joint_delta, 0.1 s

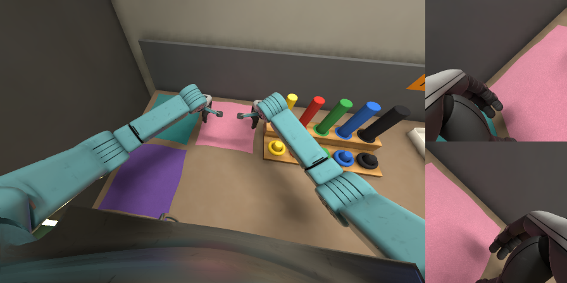R joints 42 9 -42 76 5 -70 41, 588 -97 873, 3 0 -100, 100 -2 3, 42, tips 15 18 125, 21 75 125, 4 75 126. L joints 47 16 -52 78 14 -67 47, 588 108 874, 3 0 -100, -100 2 -3, 42, tips 15 -19 124, 21 -76 125, 4 -75 125. Torso joints 370. Base. Head 9 57. Camera 117 10 1412, 53 8 -84, 15 -99 0

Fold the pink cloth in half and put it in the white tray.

R531466502379509563487499t500500500i500499500m500500500 L529461498372521564462500t500500500i500501500m500501500 B500500500 E499500
